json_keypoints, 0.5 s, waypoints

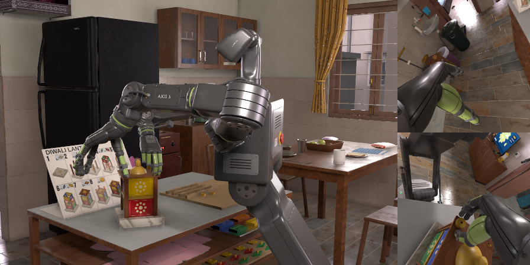R 419 -161 209, 0 0 -100, -62 78 0, 31, tips 15 24 124, 23 70 125, 6 70 125, -10 40 66, -22 39 60. L 314 399 326, 1 0 -100, -100 0 -1, 96, tips 15 12 123, 21 -106 124, 4 -106 125, -13 -107 122, -28 -104 102. Base. Camera -273 1419 574, 31 -94 -12, -95 -31 1
{"right": {"points": [419.1, -161.2, 329.4, 435.2, -181.0, 209.4, 403.4, -141.0, 209.5], "thumb": [14.8, 23.9, 124.0], "index": [23.3, 70.1, 125.3], "middle": [6.1, 70.1, 125.3], "ring": [-10.1, 39.8, 66.0], "little": [-21.7, 38.8, 59.6]}, "left": {"points": [313.1, 399.4, 445.9, 255.8, 399.1, 325.6, 371.8, 399.1, 326.2], "thumb": [15.1, 12.0, 123.1], "index": [21.1, -105.7, 124.2], "middle": [4.0, -106.2, 125.3], "ring": [-12.5, -106.9, 121.5], "little": [-28.1, -104.4, 102.2]}, "base": [0.0, 0.0, 0.000]}

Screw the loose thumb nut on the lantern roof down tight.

{"right": {"points": [418.9, -158.3, 329.4, 444.2, -162.8, 209.4, 393.2, -155.4, 209.5], "thumb": [14.6, 23.0, 124.1], "middle": [6.1, 70.1, 125.5], "ring": [-10.1, 39.7, 65.9], "little": [-21.5, 38.8, 59.6]}, "left": {"points": [313.3, 401.0, 445.9, 255.2, 401.0, 326.0, 371.2, 401.0, 325.8]}}
